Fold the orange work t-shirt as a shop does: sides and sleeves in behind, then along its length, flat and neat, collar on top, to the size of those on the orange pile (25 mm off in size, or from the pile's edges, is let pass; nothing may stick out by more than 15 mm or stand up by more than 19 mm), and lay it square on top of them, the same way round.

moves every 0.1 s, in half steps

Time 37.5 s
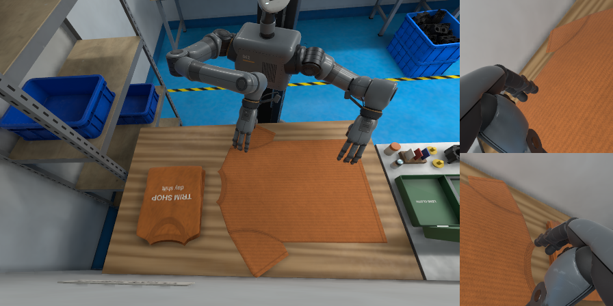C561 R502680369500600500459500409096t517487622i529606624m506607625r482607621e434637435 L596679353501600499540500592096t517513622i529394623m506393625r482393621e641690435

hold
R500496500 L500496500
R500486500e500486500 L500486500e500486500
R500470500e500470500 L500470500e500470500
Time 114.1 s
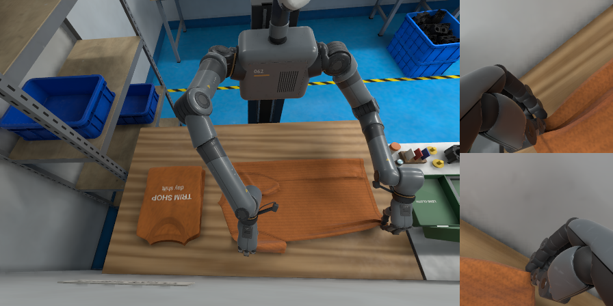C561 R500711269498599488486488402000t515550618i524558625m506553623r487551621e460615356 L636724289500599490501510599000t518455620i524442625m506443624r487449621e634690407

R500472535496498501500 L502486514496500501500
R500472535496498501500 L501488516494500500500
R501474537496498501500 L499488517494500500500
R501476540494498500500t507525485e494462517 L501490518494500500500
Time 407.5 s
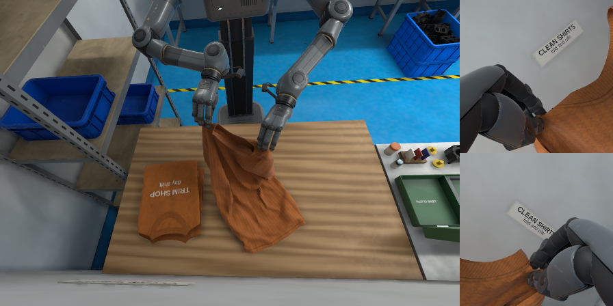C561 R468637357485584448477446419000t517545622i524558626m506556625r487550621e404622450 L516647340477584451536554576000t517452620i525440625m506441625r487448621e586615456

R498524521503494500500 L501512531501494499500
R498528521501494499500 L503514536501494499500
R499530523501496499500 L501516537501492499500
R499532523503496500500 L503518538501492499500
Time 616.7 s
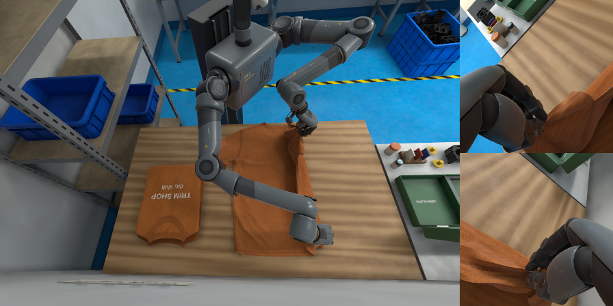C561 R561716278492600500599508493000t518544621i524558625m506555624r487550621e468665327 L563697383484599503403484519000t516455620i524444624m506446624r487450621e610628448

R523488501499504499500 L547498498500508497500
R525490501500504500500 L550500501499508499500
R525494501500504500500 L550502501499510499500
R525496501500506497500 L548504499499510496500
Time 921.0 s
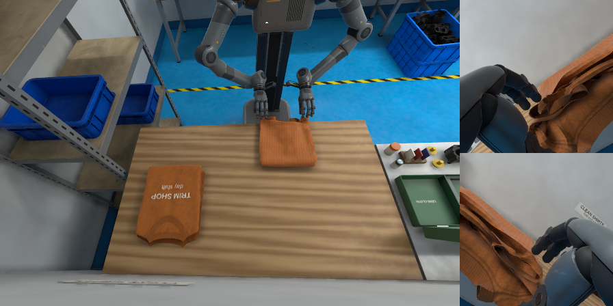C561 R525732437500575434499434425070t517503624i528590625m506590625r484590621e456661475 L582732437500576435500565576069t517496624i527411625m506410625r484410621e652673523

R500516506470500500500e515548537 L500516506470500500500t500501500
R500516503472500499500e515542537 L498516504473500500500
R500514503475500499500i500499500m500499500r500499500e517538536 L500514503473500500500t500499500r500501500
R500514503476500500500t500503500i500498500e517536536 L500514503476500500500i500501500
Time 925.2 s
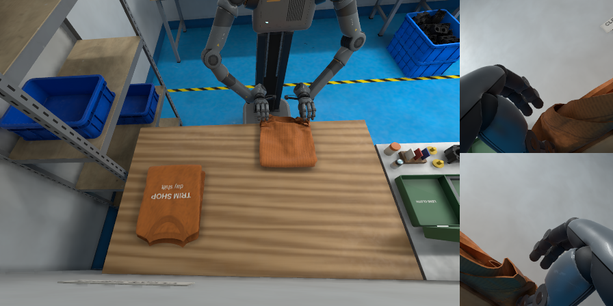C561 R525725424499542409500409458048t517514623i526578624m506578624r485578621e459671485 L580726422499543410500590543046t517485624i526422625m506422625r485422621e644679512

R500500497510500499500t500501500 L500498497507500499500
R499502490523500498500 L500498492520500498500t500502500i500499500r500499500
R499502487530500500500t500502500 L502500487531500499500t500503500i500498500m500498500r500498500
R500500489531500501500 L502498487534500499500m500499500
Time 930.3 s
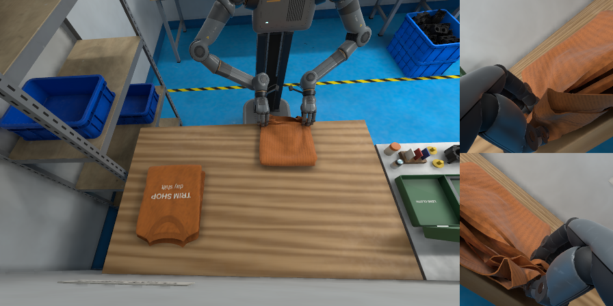C561 R525730422500592461499461408008t517537622i525560624m506562624r487557621e446658482 L580731421500592461501539592008t517463622i525440624m506438624r486442621e650675515

Rt505533482i498480491m500489495 Lt505467483i498520491m500511496r500502499
R500502503t505533481i498479490m500488495r500499500 L500502503i498521491m500511496
L500502503500500500500t505468483m500512495r500503499
Rt505533481i498478490m500488495r500498500 Li498522491r500503500
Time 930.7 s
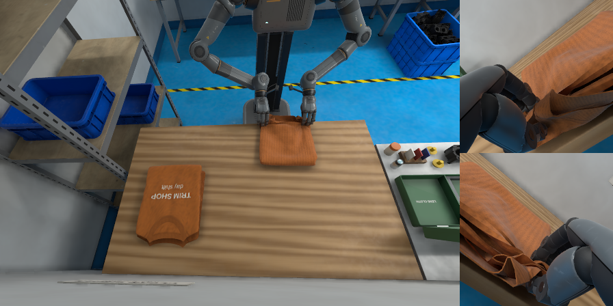C561 R525730423500592461499461408004t516540621i525559624m506561624r487556621e446658483 L580731421499592462501538592005t517461621i525440624m506439624r486442621e650675515

Rm500488495 Lt505468482i498523490m500513495r500504500
Rt506533482m500487495
Rr500499500 Lt506467482i498524490
hold
Rt506533481i498477490r500499500 Lm500514494r500504499
R500500500m500486494 Lt506466481i498525489
hold
Rt506534481 Lm500514494
Lt506465481r500504499
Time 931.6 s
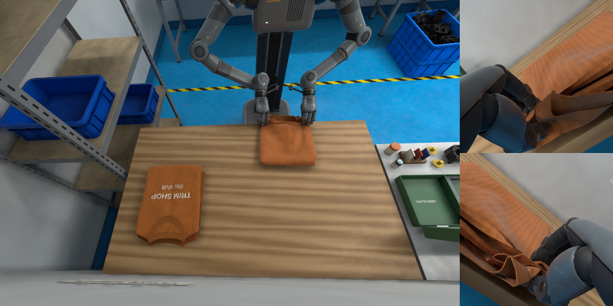C561 R525730423500592461499461408003t516540622i525559624m506561624r487554621e446658483 L580730421499592461501539592004t517461622i525441625m506440625r487444622e650675515

R500500500503498500500 L500500500
R500492494506498500500i498477490r500499500 L500494494504500499500
R499484487508500500500e496482487 L500486489507500499500t506464480
R499478484511500500500e495476483 L502478485511500500500
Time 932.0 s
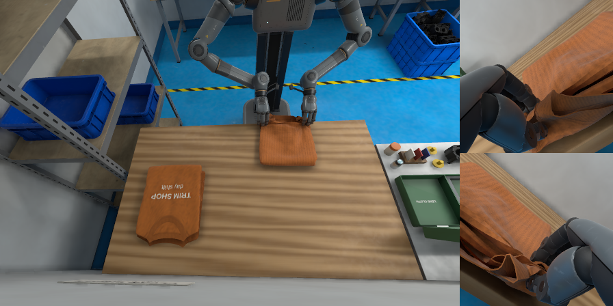C561 R525728422500594465499465406003t516540622i525559624m506560624r487553621e446656481 L580728420500594465501535594004t517461622i525441625m506441625r487445622e650675514

R499474482511500500500i498476489m500486494 L501474483513500499500i498525488
R500470479513500499500t506535480 L501470480513500499500e508486468
R501468477514500501500 L501468477513500499500m500514494
R498466474514500501500 L500466476513502499500
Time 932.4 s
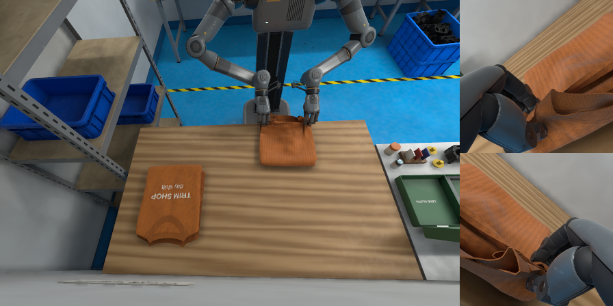C561 R525721417500597475499475403003t516540622i525558624m506560624r487553621e444651478 L580722416500597474501526597004t517461622i525441625m506441625r487445622e651672507

R497466473514500501500 L501464475516502499500
R498464472516500499500 L501462472516500499500r500503499
R500462470516500499500 L500462470516500499500
R499460466516500499500m500486494r500499500e501460475 L499460469516500499500
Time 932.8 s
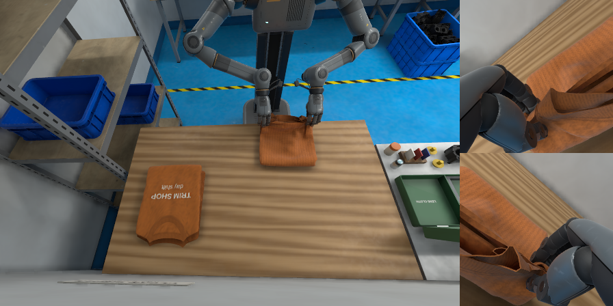C561 R525714411500599486499486401003t516540622i524558624m506560624r487553621e444644475 L580714410500599486501514599004t517462622i525441625m506442625r487445622e651670499

R499458466515500502500 L500458467516500499500r500503499
R500456467514500501500 L501454466516500499500
R499454466513500499500 L501454466513502499500
R499452463513500499500 L500452465511502500500e492476450
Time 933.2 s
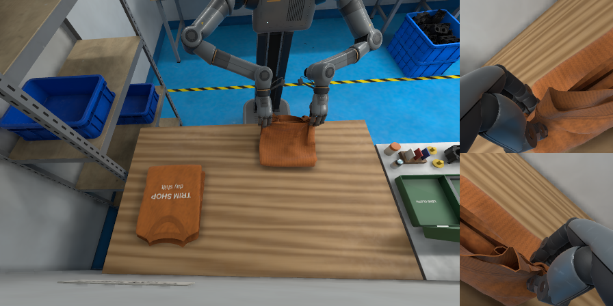C561 R525704404501600496499497400003t515540622i524558624m506560625r487552621e444636470 L580704402500600496502504600004t517462622i525441625m506442625r487446622e650666489

R499452460511500500500 L500450462513500499500e489474450
R500452459511500500500 L500450459511500498500e485476451
R499450457511500500500t508536480 L499450460510500499500e484476453
R499450460510500502500 L499448463508500500500
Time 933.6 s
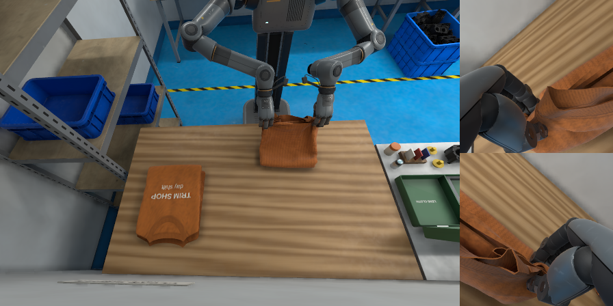C561 R525694396501600504499504400003t515540622i524557624m506560625r487552621e447629465 L580694395500600504501496600004t517462622i525441625m506442625r487446622e647661478

R499448463508500500500 L500446465508500500500
R499446469508500500500i498477489 L500446467508500500500
R498448472508500500500 L500446470507500499500
R500446473507500499500e512468486 L500446476507500499500
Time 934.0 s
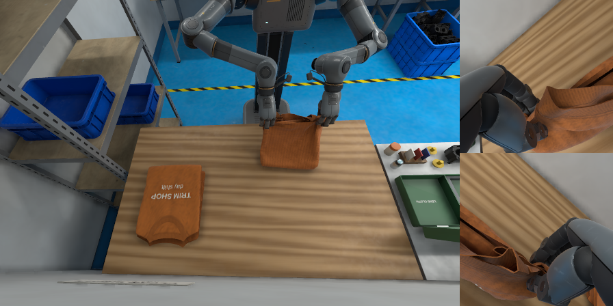C561 R524682388501599512499512401003t515540622i524558624m506560625r487552621e450624461 L580681387500599511501489599004t517462622i525441625m506442625r487446622e643655470

R500446476506500500500e513466485 L501446477507500499500
R498444480506500500500 L501444480507500499500e486470470
R499446484506500500500 L501446486506500500500
R499448487504500502500 L499446490503500500500
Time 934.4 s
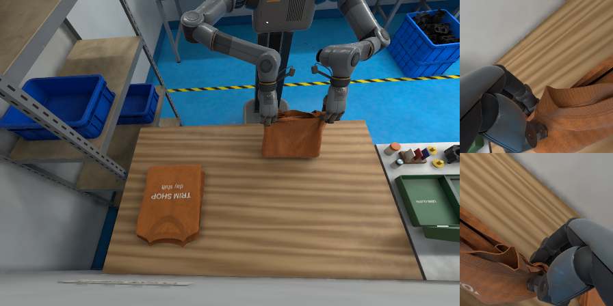C561 R524671385501599515499515401003t515540622i524558624m506560625r487552621e452616459 L580670384500599515501485599004t517462622i525441625m506442625r487446622e640649463

R500452494 L499452496
R499452499 L501450499i498525489
R500454503 L501456504
R501458507 L500458508r500503499
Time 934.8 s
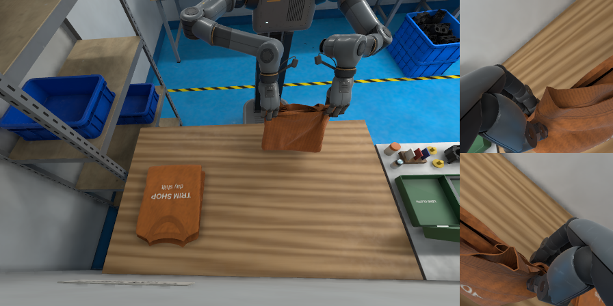C561 R524660384500599516499516401003t515540622i524558624m506560625r487552621e453612459 L580659384500599515501485599003t517462622i524442625m506442625r487446622e639645460

R500464508 L501464510t506462479i498525488m500514493
R500478506 L501478507
L501494501501500499500r500503499
hold
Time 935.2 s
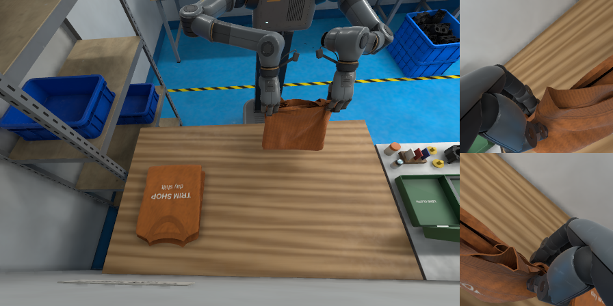C561 R525656385500599516499516401003t515540622i524558624m506560625r487552621e452610459 L580655385501599516501484599003t517462623i524442625m506442625r487447622e639643459

hold
hold
hold
hold
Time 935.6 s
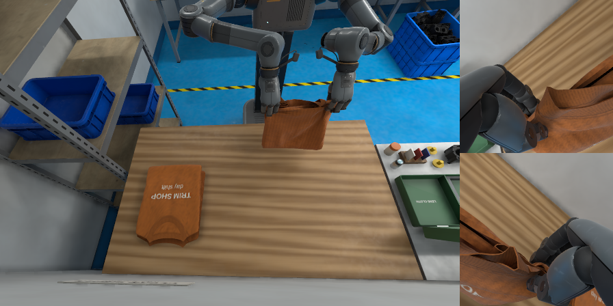C561 R524656385500599516499516401003t515540622i524558624m506560625r487552621e453610459 L580655385501599516501484599003t517462623i524442625m506442625r487447622e639643459

hold
hold
hold
hold
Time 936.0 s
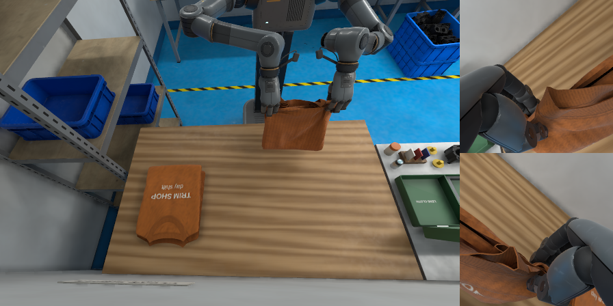C561 R524656385500599516499516401003t515540622i524558624m506560625r487552621e453610459 L580655385501599516501484599003t517462623i524442625m506442625r487447622e639643459

hold
hold
hold
B500500498
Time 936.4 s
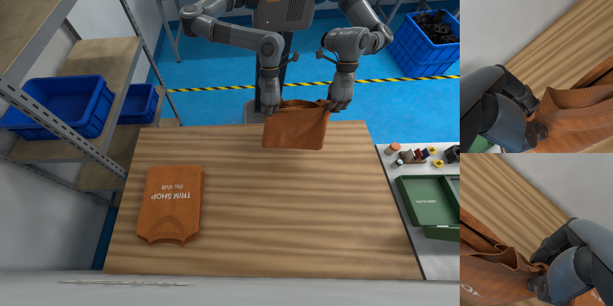C561 R524656385500599516499516401003t515540622i524558624m506560625r487552621e453610459 L580655385501599516501484599003t517462623i524442625m506442625r487447622e639643459

B500500491
L499498501 B500500479
R496498501 B500500465
L493498501 B500500453
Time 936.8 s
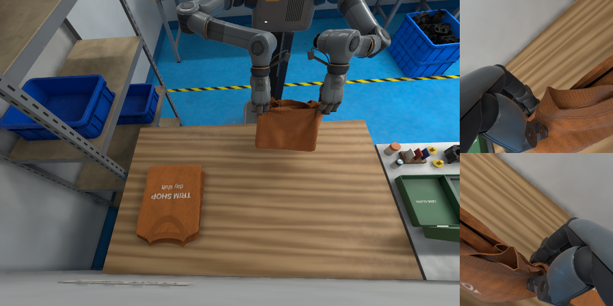C561 R513656387501599516492516402003t515540622i524557624m506560625r487552621e448610464 L569655383501599516508484598003t517462623i524442625m506442625r487447622e634643454

B500500444
R496500501 L496498501500502500500 B500500436
B500500431
R500498503 B500500426
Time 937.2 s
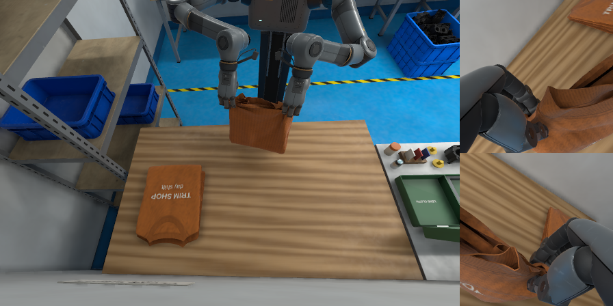C561 R484656398504599516473516405002t514540622i524557624m506560625r487552621e436610485 L537655382505599515528484595003t517462623i524442625m506442625r487447622e616643440

B500500424
B500500424
B500500426
B500500430
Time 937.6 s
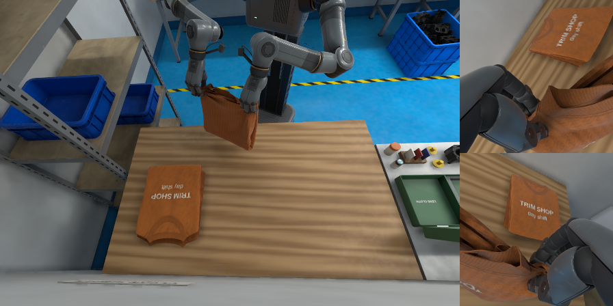C561 R453656417508599514452516414002t513540622i524557624m506560625r487552621e426610513 L501655389508599514549484586003t517462623i524442625m506442625r487447622e592643427

Rm500485493 B500500437
B500500445
B500500455
B500500466
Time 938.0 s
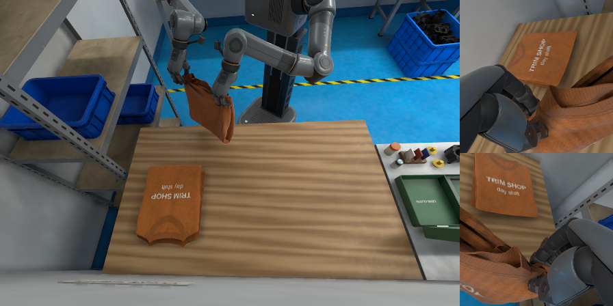C561 R434656434510599512439516423002t513540622i524557624m506560625r487552621e423610534 L478655399510599512562484577003t517462623i524442625m506443625r487447622e572643422

R503500497 L504500499 B500500478
B500500491
R504498496 L506500497 B504500499
B512500501
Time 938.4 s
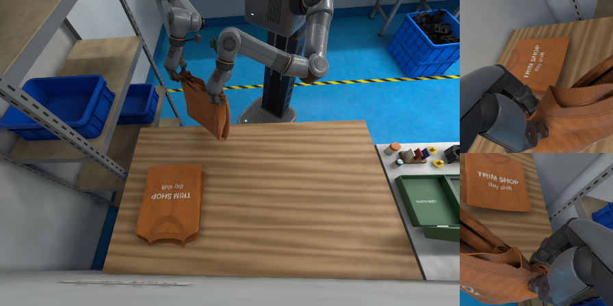C561 R431655436510599512436516424002t513540622i524557624m506560625r487552621e423610539 L474655400510599512564485575003t517462623i524442625m506442625r487447622e567643420

R500500497 B523500501
B533500501
B542500501
L495504494501500499500 B549500501
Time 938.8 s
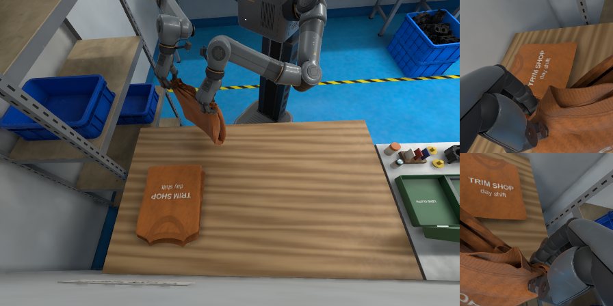C561 R423656426510599512437516424002t513540622i524557624m506560625r487552621e414610528 L466655390510599512564485575003t517462623i524442625m506442625r487447622e558643410

B555500500
B559500500
B561500501
B561500501
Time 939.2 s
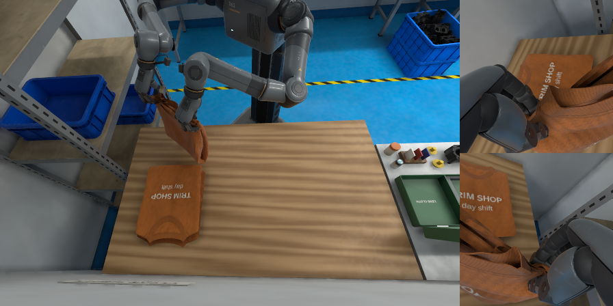C561 R407656406510599512437516424002t513540622i524557624m506560625r487552621e398610508 L450655370510599512564484575003t517462623i524442625m506442625r487447622e542643391

B559500501
B556500501
B550500501
B543500500
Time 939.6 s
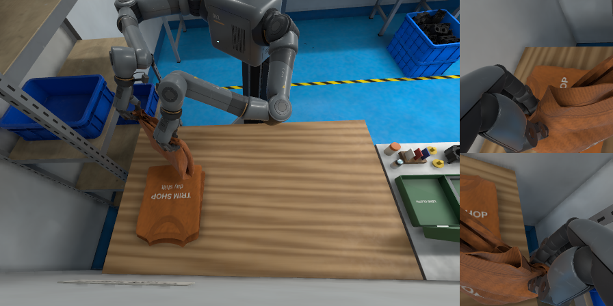C561 R389656384510599513437516424002t513540622i524557624m506560625r487552621e382610489 L432656349511599512563484576003t517462623i524442625m506442625r487447622e526643372

B535500500
B526500500
B516500500
B506500502
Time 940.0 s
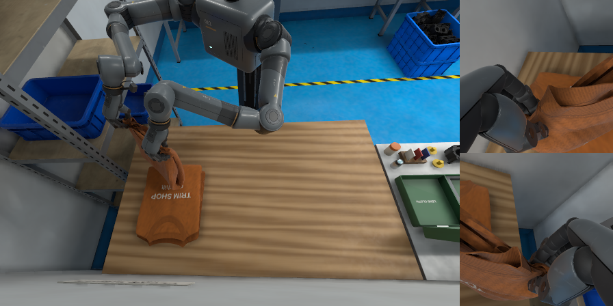C561 R383656376511599513437517424002t513540622i524557624m506560625r487552621e374610480 L426656341511599512563484576003t517462623i524442625m506442625r487447622e519643363

B501500511
B499500526
L506498500 B500500544
R503502494 B500500558
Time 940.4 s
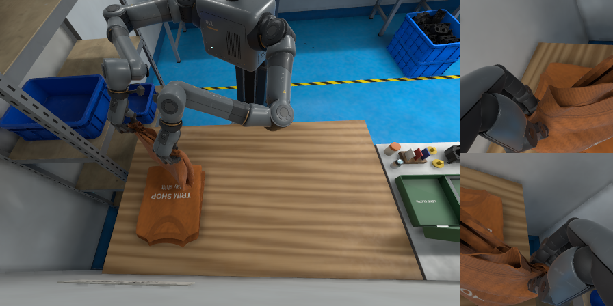C561 R393656368509599513444516419002t513540622i524557624m506560625r487552621e374610471 L439655336509599513556484581003t517462623i524442625m506442625r487447622e527643364

R505502493 L505502493 B500500566
R504500496 L504500496 B500500567
B500500563
L501496504500498500500 B500500554
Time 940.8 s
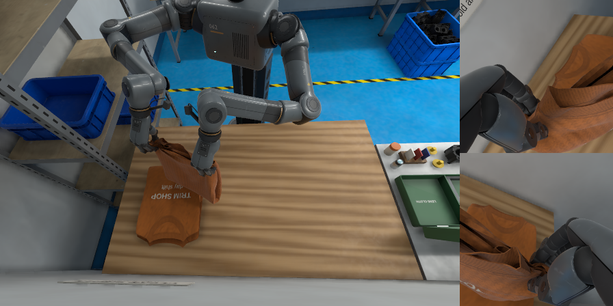C561 R419656348506599515461516409002t513540622i524557624m506560625r487552621e379610446 L470655326506599515539484591003t517462623i524442625m506442625r487447622e550643372

L498498504 B500500542
R496500501 L496498501 B500500526
R496500501 L494500500 B500500510
R493498504i498477489 L494498503
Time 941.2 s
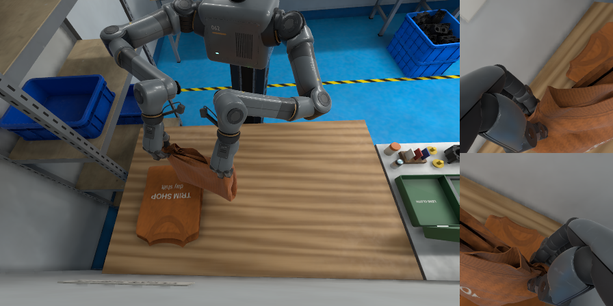C561 R428656342505599515468516407002t514540622i524557624m506560625r487552621e383610435 L481655324505599515532484593003t516462623i524442625m506442625r487447622e559643377

R494498505
hold
Rr500499500
hold
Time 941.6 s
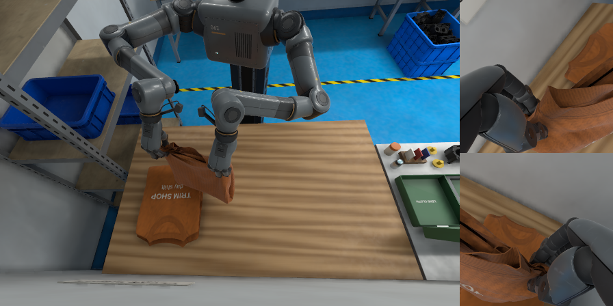C561 R427656343505599515467516407002t514540622i524557624m506560625r487552621e382610436 L479655325505599515532484593003t516462623i524442625m506442625r487447622e559643377

hold
hold
hold
hold
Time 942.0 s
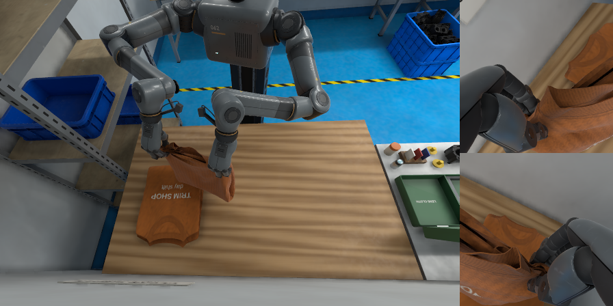C561 R427656343505599515467516407002t514540622i524557624m506560625r487551621e382610436 L479655325505599515532484593003t516462623i524442625m506442625r487447622e559643377

hold
hold
hold
hold
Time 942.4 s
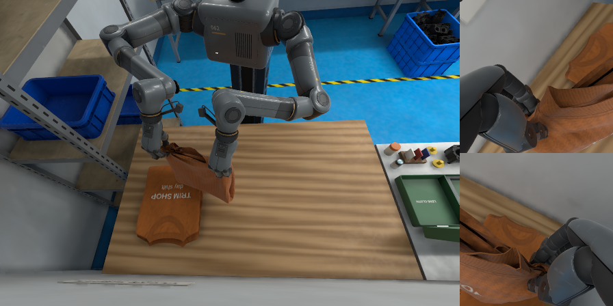C561 R427656343505599515467516407002t514540622i524557624m506560625r487551621e382610436 L480655325505599515532484593003t516462623i524442625m506442625r487447622e559643377

hold
hold
R493500504500498500500 L493500507500498500500
R486500508500496500500 L487498515
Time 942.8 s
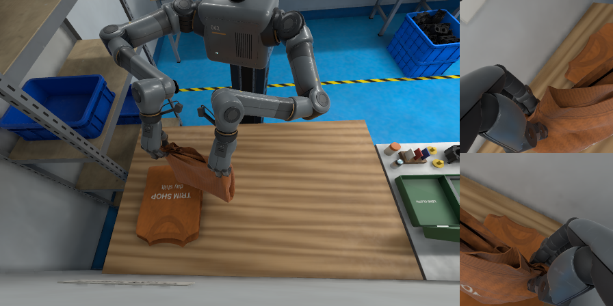C561 R426656343505599515468516407002t514540622i524557624m506560625r487551621e382610436 L479655325505599515532484593003t516462623i524442625m506442625r487447622e558643377

R478498512500496500500 L482498519500496500500
R474498513499496499500 L478498520
R473498512499494499500 L476498524500496500500
R474498513500494500500 L476498524500494500500
